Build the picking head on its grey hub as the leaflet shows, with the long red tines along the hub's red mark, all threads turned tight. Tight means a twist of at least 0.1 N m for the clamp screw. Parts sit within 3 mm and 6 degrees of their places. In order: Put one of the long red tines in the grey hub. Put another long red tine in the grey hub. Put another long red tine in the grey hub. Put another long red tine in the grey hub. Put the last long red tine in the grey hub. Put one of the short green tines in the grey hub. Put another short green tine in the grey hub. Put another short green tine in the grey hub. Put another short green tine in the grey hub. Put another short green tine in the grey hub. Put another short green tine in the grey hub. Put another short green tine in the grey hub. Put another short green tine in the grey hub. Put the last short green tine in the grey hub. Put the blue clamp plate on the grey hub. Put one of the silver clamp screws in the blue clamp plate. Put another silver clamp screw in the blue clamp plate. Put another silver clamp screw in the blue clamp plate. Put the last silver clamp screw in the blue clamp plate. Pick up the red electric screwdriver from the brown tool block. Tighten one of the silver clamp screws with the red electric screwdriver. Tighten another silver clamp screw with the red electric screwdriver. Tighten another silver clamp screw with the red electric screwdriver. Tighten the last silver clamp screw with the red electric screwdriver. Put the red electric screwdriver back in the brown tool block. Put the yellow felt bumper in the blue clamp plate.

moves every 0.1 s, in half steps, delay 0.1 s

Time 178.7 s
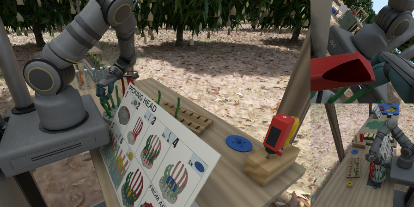C528 R448578405479595476441468426000t513530604i514545606m506538554e474493377

R500490500
R500486500
hold
hold
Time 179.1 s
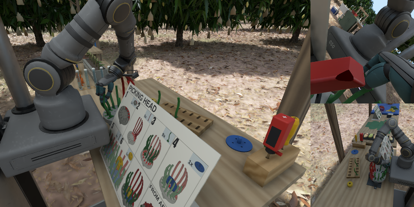C528 R447576405479595476441468426000t513530604i514545606m506538554e473492376

hold
hold
R504498499497498505500
R505498503494496510500
R507498504493496514500
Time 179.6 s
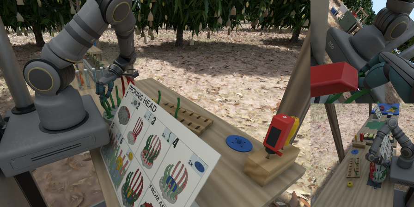C528 R448576405477594474442466426000t513530604i514545606m506538554e474493377

R507498504493496512500
R505498503494498510500
hold
hold
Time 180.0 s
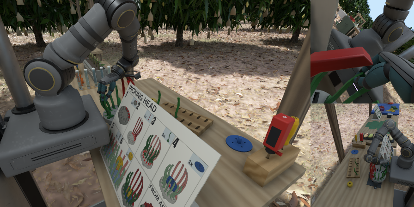C528 R448576405472591470446459427000t513530604i514545606m506538554e476496379

hold
R498498499500502500500
R495498497500504500500
hold
R500502498
